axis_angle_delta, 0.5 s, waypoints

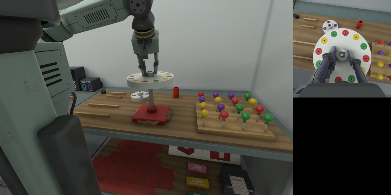R 575 -188 222, 51 0 -86, 0 -100 0, 33. Base. Camera 6 -255 335, 92 14 -38, 12 -99 -6

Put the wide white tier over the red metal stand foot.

position: 0.0 0.1 -7.5; rotation: 0.20 -0.19 -0.96 0.1; gripper: 2.0
